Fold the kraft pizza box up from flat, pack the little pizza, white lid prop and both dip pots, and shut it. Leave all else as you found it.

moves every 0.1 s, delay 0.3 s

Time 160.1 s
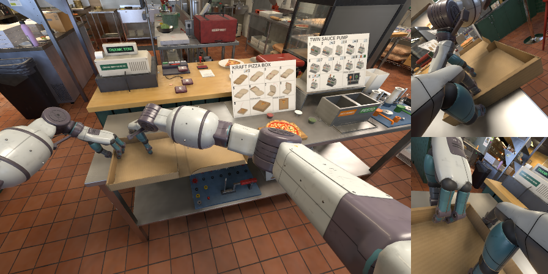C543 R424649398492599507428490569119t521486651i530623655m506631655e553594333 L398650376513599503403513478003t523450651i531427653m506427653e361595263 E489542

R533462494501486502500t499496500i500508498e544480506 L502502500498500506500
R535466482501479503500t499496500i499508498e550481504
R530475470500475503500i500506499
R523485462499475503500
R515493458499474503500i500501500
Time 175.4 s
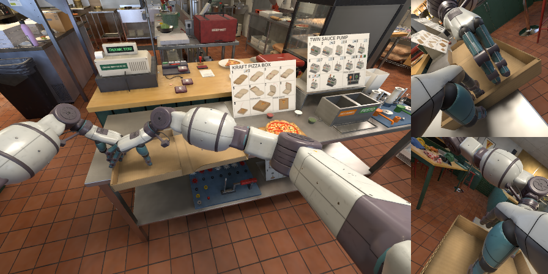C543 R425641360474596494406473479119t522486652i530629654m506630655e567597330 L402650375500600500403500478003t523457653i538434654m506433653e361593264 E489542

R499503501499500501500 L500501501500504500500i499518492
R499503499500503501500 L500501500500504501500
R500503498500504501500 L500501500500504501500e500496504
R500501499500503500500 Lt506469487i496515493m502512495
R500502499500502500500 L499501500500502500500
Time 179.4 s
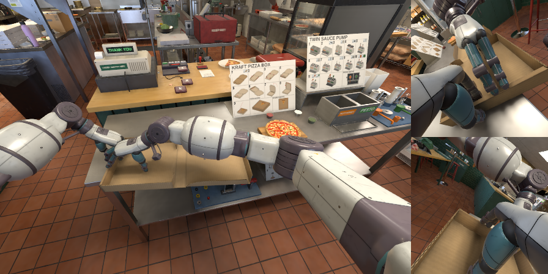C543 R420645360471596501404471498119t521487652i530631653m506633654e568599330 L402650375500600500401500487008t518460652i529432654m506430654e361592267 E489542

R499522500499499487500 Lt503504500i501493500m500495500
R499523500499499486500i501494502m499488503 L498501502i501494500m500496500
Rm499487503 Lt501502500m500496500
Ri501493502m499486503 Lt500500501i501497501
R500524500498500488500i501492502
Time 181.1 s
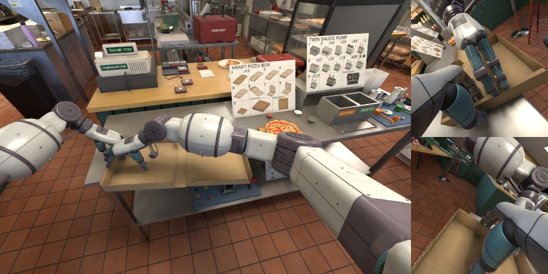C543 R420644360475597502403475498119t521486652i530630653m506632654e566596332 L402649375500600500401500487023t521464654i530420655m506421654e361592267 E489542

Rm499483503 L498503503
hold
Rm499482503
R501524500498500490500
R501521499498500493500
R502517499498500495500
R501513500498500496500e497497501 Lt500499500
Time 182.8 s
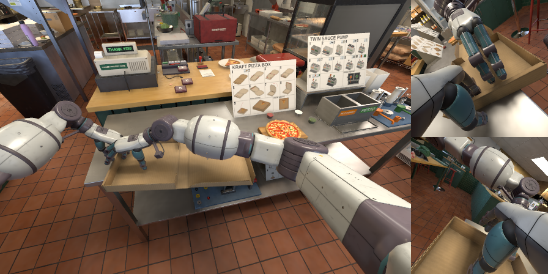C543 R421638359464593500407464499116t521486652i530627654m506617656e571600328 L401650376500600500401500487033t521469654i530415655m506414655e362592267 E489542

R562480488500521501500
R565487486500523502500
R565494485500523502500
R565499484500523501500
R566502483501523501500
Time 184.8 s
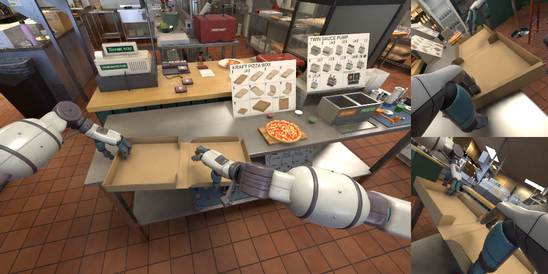C543 R502642349475591532444459572119t521486652i530630654m506630654e641607279 L402650376500600500401500487037t521471654i530413655m506413655e362592267 E489542

R505500519e500495505
R505501519t500501500e500495505
R505500519e500494505
R505501519e500495505
R504500516e499497505
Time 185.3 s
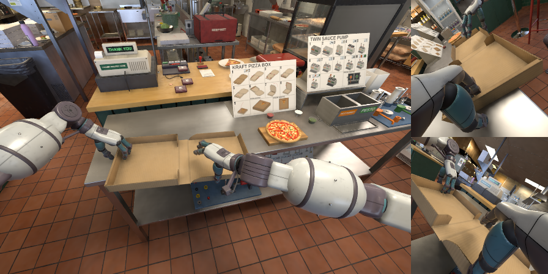C543 R504642358475591532444460572119t521486652i530630654m506630654e641604281 L402650376500600500401500487037t521471654i530414655m506413655e362592267 E489542

R501500510e499499504
R499501506e498501503
R499500505e497501502
R499500504e498500501
Re499500501
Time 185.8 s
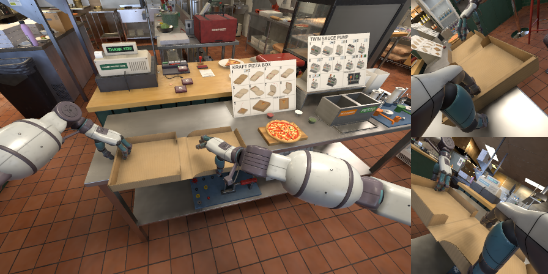C543 R506642365475591532444460572119t522486652i530630654m506630654e641602284 L402650376500600500401500487037t521471654i530414655m506413655e362592267 E489542

hold
hold
hold
hold
hold
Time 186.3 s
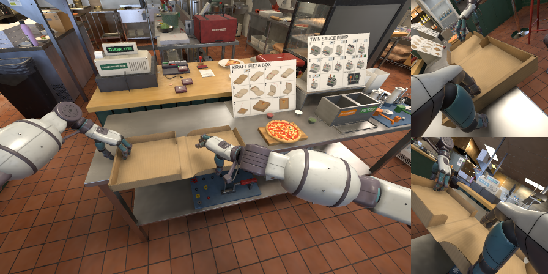C543 R506642367475591532444459572119t522486652i530630654m506630654e640602285 L402650376500600500401500487037t521471654i530414655m506413655e362592267 E489542

L500500499
L501498498
L502498498
hold
hold
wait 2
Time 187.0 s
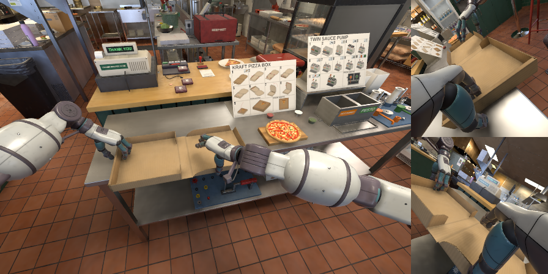C543 R506642367475591532444459572119t522486652i530630654m506630654e640602285 L402650375500600500401500487037t521471654i530414655m506413655e361592266 E489542

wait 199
L498493499500498498500i500499500m500499500
L497487498500496496500
L496483498501494495500t501503500i500496500m500496500
L498485497501495495500t501501500i500499500m500499500
L497488497501497495500t500504500i500497500m500497500
L495492498501498495500t500501500i500499500m500500499
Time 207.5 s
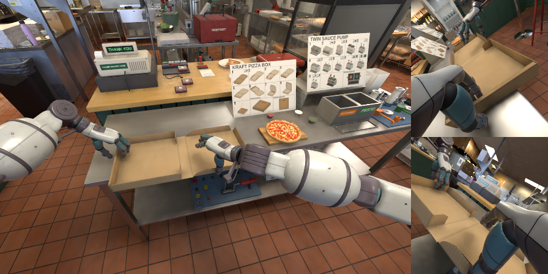C543 R506642367475591532444459572119t522486652i530630654m506630654e640602285 L401646375503600500401503483038t521471654i530413655m506413655e360592265 E489542

L495495498501499495500t500504500i500496500m500496500
L495495498501500495500t500500499i500499500m500499500
L495496498501500495500t500503500i500497500m500496500
L494497498501500495500t500501500i500499500m500499500
L494497498501500495500t500505500i500496500m500496500
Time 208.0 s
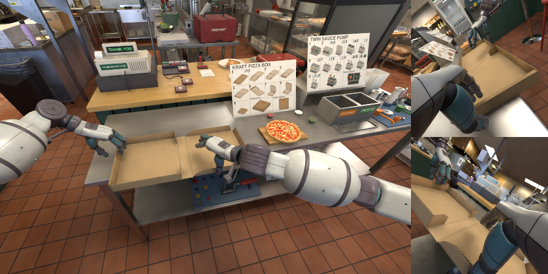C543 R506642367475591532444459572119t522486652i530630654m506630654e640602285 L400641374512599503403512479046t521475654i530408655m506409655e358592261 E489542

L494498498501500495500t500501500i500499500m500499500
L493500498501500496500t500504500i500497500m500496500
L491501498501500496500t500501500i500499500m500499500
L491502498501500495500t500504500i500496500m500496500
L492503498501500495500t500501500i500499500m500499500
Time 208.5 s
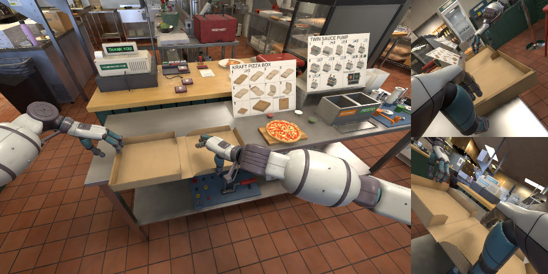C543 R506642367475591532444459572119t522486652i530630654m506630654e640602285 L397640373520598504404521479053t521478653i530405655m506405655e357593259 E489542

L492503498501500495500t500504500i500496500m500497500
L492502499501500495500t500501500i500499500m500499500
L491505498501500496500t500505500i500496500m500496500e500500499
L491507498500500497500t501507500i500494500m500494500e499500499
L494506498t501510500i500491500m500491500
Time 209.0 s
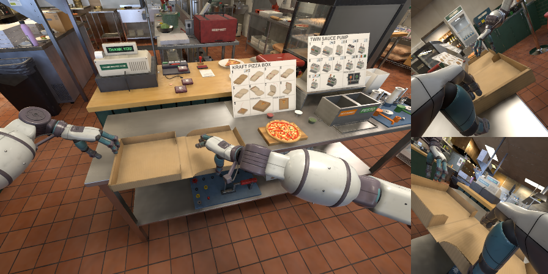C543 R506642367475591532444459572119t522486652i530630654m506630654e640602285 L393640372528596506406529480060t521482653i530402655m506402655e357595257 E489542

L498507499i500492500m500492500
L500504501t500505500
L500506500
L501507500
L501509500
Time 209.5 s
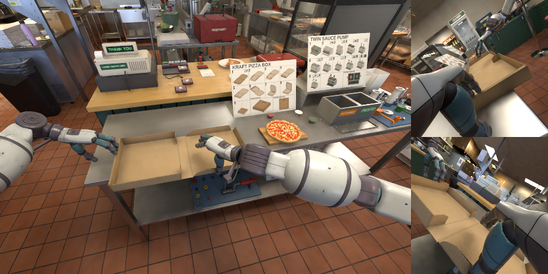C543 R506642367475591532444459572119t522486652i530630654m506630654e640602285 L391643371532595507408533480080t522492653i530392655m506392655e357595257 E489542

L501511500
L501513500
L501514500
L502516500m500502502
L502517501i500501500
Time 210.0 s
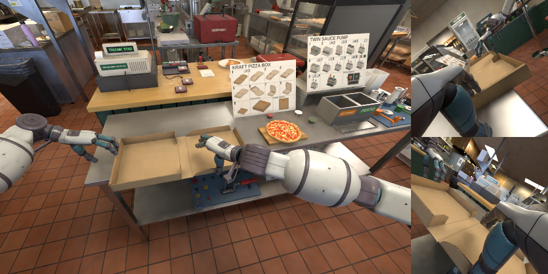C543 R506642367475591532444459572119t522486652i530630654m506630654e640602285 L390644372533594508408534480083t521493653i530391655m506389653e358596257 E489542

L502519501m501504503
L503521501
L503522501m500506504
L503520501i500504500
Lm500508502
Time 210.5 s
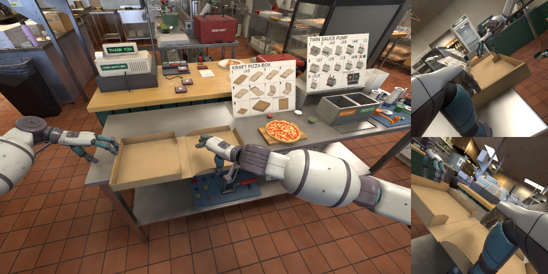C543 R506642367475591532444459572119t522486652i530630654m506630654e640602286 L390645372536593509409537480085t521494653i530390655m506387653e358598258 E489542

Lm500509502
Li500505501m500509502
Lm500510502
Lm500510502
Li500505501m500511502
hold
R499501503 Lm500511502
R498501504 Li500505500m500512501
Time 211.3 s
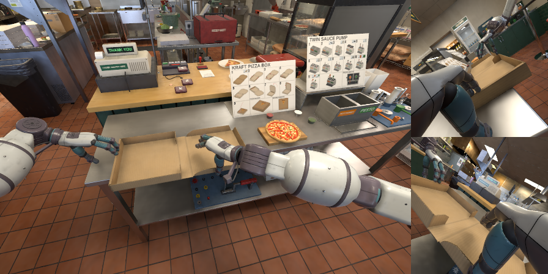C543 R506642367475591532444459572119t522486652i530630654m506630654e640602286 L390645372537592510410538481085t521494653i530390654m506388654e359598258 E489542

R498502505
Lm500512501
Lm500512501
hold
Lm500512501
Lm500513501
hold
Li500504501
hold
Lm500514501
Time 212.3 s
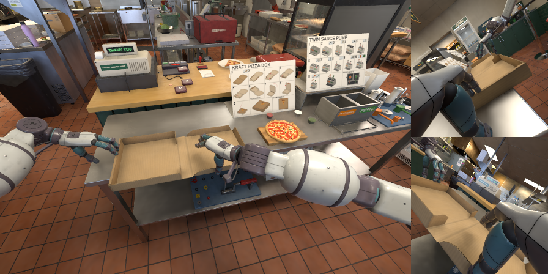C543 R505642368475591532444459572119t522486652i530630654m506630654e639603286 L390645372537592510410538481083t521494653i530391655m506389655e359598258 E489542

hold
hold
hold
Li500503500m500514500
hold
Lm500515500
hold
hold
Li500502501
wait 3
Lm500515500
Li501502500
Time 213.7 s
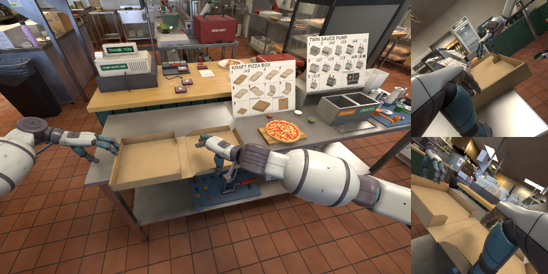C543 R505642368475591532444459572119t522486652i530630654m506630654e639602286 L390645372537592509409538481083t521494653i530391655m506390654e359598258 E489542

Lm500516500
hold
hold
Li500501501
hold
hold
hold
hold
hold
Li501501500m500517499
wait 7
Li501500500
hold
Lm500517500
Li500499501
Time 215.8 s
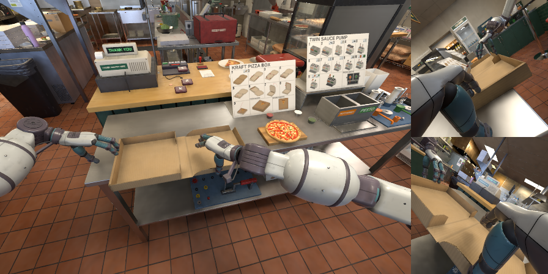C543 R505642368475591532444459572119t522486652i530630654m506630654e639602286 L391645372537592509409538481082t521494653i530392655m506390654e359598258 E489542

hold
hold
hold
hold
hold
Lm500518499
hold
Li501500500
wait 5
Lm500518500
hold
hold
Li500499500
hold
hold
Lm501519499
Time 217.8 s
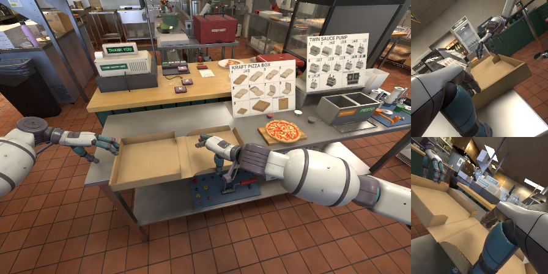C543 R505642368475591532444459572119t522486652i530630654m506630654e639602286 L391645372537592510409538482083t521494653i530391654m506390654e359598258 E489542

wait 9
Lm500519500
hold
hold
hold
R499497499 L499513500496500506500i501499501m500519499
R500491495 L500503500
R501482494 L500493500
R501476496 L500481500t500502500i500497500m500514499e493486499
R500472497501496497500 L504466500t500505500i499495499m500501500e491481500
R500473498502492495500 L513454502498500503500t500509500i499492500m500482502
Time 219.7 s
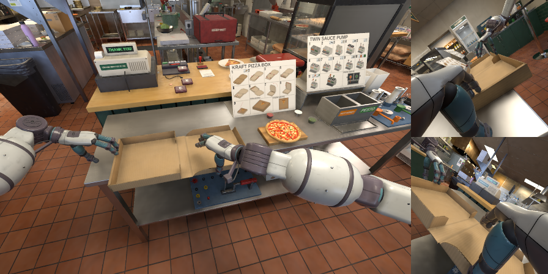C543 R506639365475591532444459572119t522486652i530630654m506630654e640601285 L391644371535593508409536481080t521494653i531390655m506396655e358598257 E489542

R501478498503487493500 L532457505495501503500t500511500i499491500m500476502
R501482498504484492500 L550467510492501504500t500511500i500492500m500475500
R500483498504482491500 L562479513491501504500t500510499i500494500m500481499e515492530
R500484497504482490500 L564487514491501504500t500507499i500493499m500487499e519494533
R499484493504482490500 L566494513491502504500t500504499i500494499m500493499e524496535
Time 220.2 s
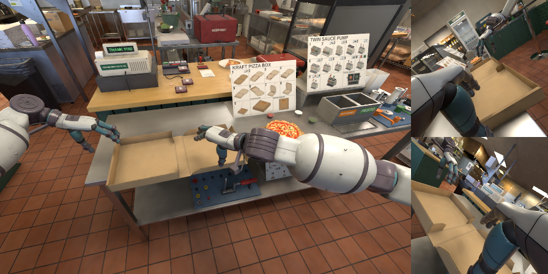C543 R506626364477592533432461563119t522486652i530630654m506630654e644592289 L399626373530595503407530480101t521505653i530380655m506386656e356591259 E489542

R498487489504481490500 L566498513491502504500e528499537
R499489486504481491500 L567499513491502504500e531498537
R499495483503482491500 L567501513491501504500e534498538
R499500481503482490500 L567502513491501504500e537497537
R498503480504482490500 L567502514492501504500e541496538
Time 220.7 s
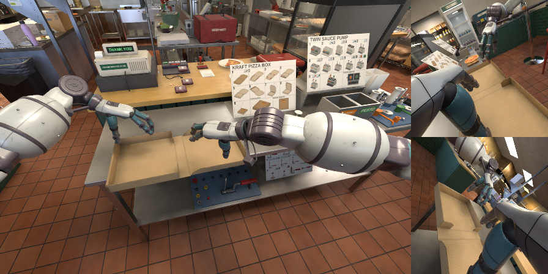C543 R506617361483592535411470535119t522486652i530630654m506630654e646578294 L431620379522597487404519479119t521514652i530372654m506370654e366588275 E489542

R498506481504482490500 L567504513492502504500e545496538
R498507481504482491500 L567504513492502504500e548495537
R498509481503482491500 L566505513492501504500e550494534
R498509481503483491500 L566505513493501504500e552494531
R498513481503486492500 L561507511e547497524
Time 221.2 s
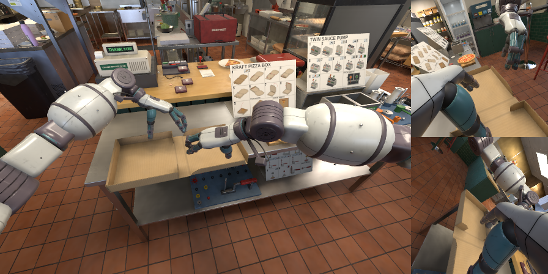C543 R505618352488592537401485504119t522486652i530630654m506630654e645571297 L465621384514595471403508479119t521514652i530372654m506369654e386586294 E489542

R498516481502491495500 L552510509e538501516
R499513487 L530507505
R499506494500499499500 L511503502
hold
R499500500 L498501500
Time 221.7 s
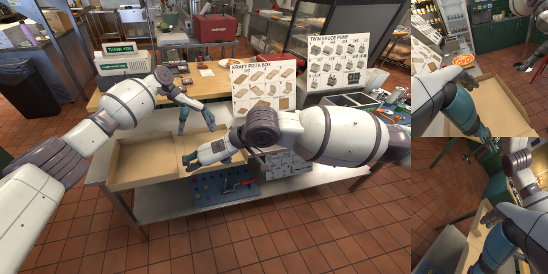C543 R504623342490591540402497480119t522486652i530630654m506630654e643570300 L494624389509592463402502480119t521514652i530372654m506369654e410583308 E489542

R500501500499500500500
hold
hold
hold
R500500500
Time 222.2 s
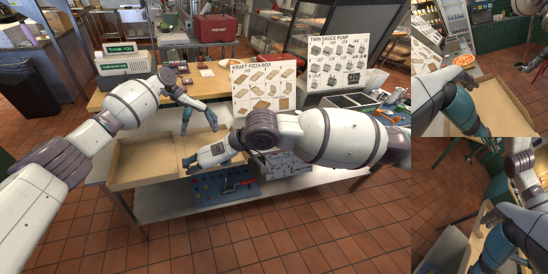C543 R504624342490591539402498480119t522486652i530630654m506630654e643571300 L495624389510593464402502480119t521514652i530372654m506369654e412584309 E489542

hold
hold
hold
hold
hold
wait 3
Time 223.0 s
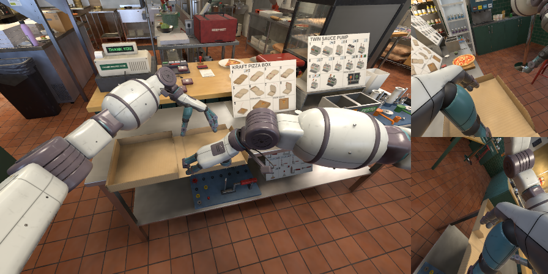C543 R504624342490591539402498480119t522486652i530630654m506630654e643571300 L495625389510593464402502480119t521514652i530372654m506369654e412584309 E489542

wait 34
Lm500504500
Li497498499m500524497
Li494498499m501557479
Li493498499m502567451
Li495498499m503547446
Lm502519462
hold
Lm500501495
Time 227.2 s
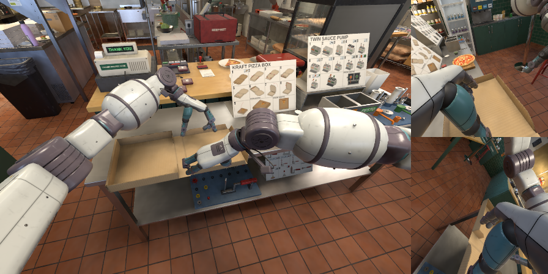C543 R504624342490591539402498480119t522486652i530630654m506630654e643571300 L495625389510593464402502480094t521514652i524371653m507427632e412584309 E489542

Lm500500498
hold
Rm500498500
Ri497500500m500476498
Ri494500499m500447482
Ri493500499m502434454
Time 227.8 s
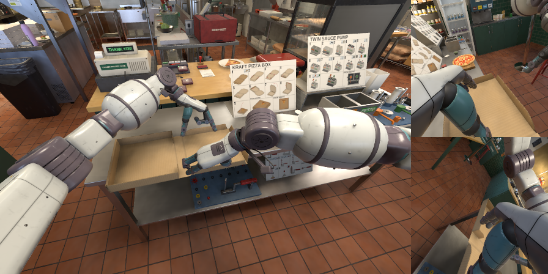C543 R504624342490591539402498480119t522486652i530630654m506630654e643571300 L495625389510593464402502480085t521514652i522370653m509446593e412584309 E489542

Ri495500499m502452449
Rm502479464
Ri499500500
Rm501498492
Rm500499494
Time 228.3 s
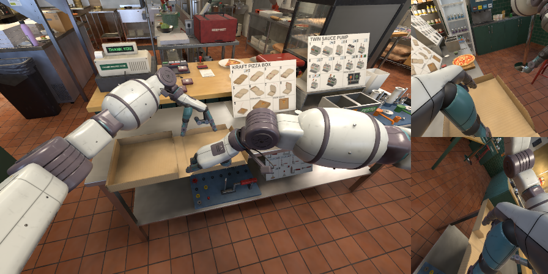C543 R504624342490591539402498480086t522487652i522629653m508557606e643571300 L495625389510593464402502480085t521514652i522370653m509446593e412584309 E489542

Rt500499500m500500495
B500499500
B501496500
B502493500
B502490501
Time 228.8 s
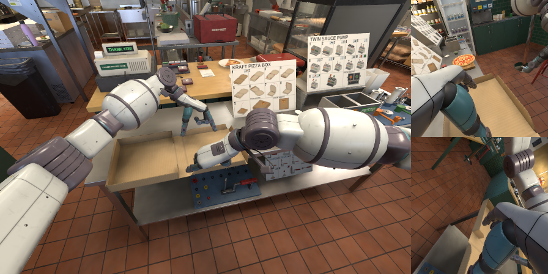C543 R504624342490591539402498480085t521486652i522630653m508554593e643571300 L495625389510593464402502480085t521514652i522370653m509446593e412584309 E489542

B503487501
B504484501
B505481501
B505478501
B506475501
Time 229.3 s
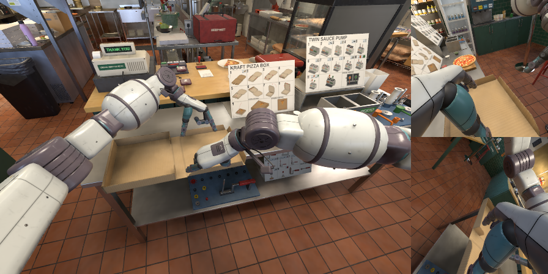C543 R504624342490591539402498480086t522486652i522630653m508555593e643571300 L495625389510593464402503480085t521514652i522370653m509446593e412584309 E489542

B506473501
B507471501
B508469502
B508466502
B509464502
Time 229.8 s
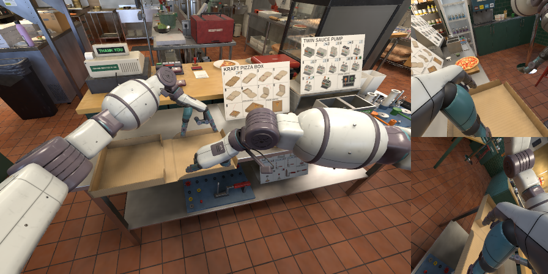C543 R504624342490591539402498480086t522486652i522630653m508555593e642571299 L495625389510593464402502480085t521514652i522370653m509446593e411584308 E489542

B509462501
B509461502
B509460502
B510459502
B511458502
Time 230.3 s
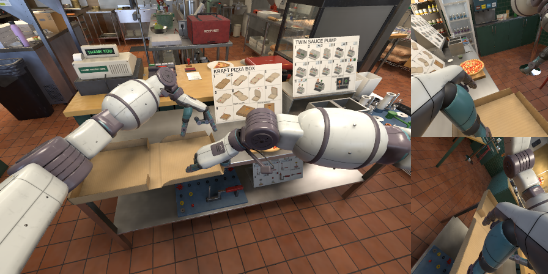C543 R504624342490591539402498480086t522486652i522630653m508555593e641571299 L495625389510593464402503480085t521514652i522370653m509446593e410584308 E489542

B511457502
B510457502
B510457502
B510457502
B510457502
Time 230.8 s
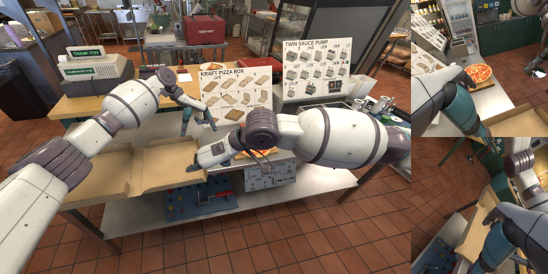C543 R504624342490591539402498480086t522486652i522630653m508555593e641571299 L495625389510593464402502480085t521514652i522370653m509446593e410584308 E489542

B510458502
B510459502
B510460502
B510461502
B509462502
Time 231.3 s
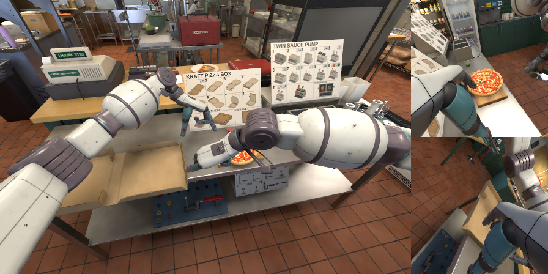C543 R504624342490591539402498480086t522486652i522630653m508555593e643571300 L495625389510593464402502480085t521514652i522370653m509446593e412584309 E489542

B508464502
B508466502
B508469501
B507471501
B506473501
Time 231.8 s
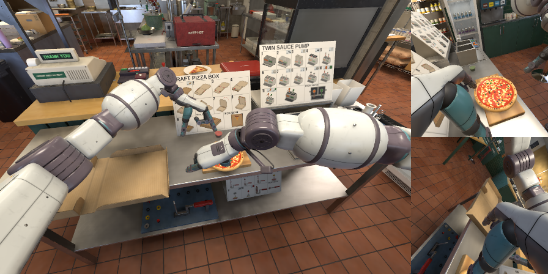C543 R504624342490591539402498480086t522486652i522630653m508555593e642571299 L495625389510593464402502480085t521514652i522370653m509446593e410584308 E489542

B506475502
B506478501
B505481501
B504484500
B503487501
